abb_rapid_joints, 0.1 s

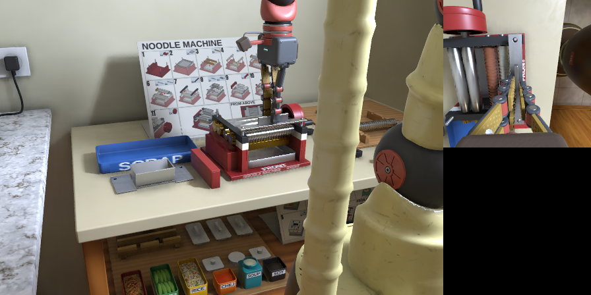R joints -3 -11 29 107 0 56 88, 459 22 142, -1 0 -100, -100 -8 1, 5. Torso joints 119. Camera -359 430 432, 87 -30 -38, -32 -95 0
MoveAbsJ [-2.9,-11.2,28.7,106.9,-0.1,56.0,88.3], vmax, fine, tool0;
g_MoveTo 5.0;
Set_torso [118.6];

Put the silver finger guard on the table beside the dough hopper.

MoveAbsJ [-3.7,-12.1,26.8,105.8,-0.1,60.0,89.0], vmax, fine, tool0;
g_MoveTo 0.2;
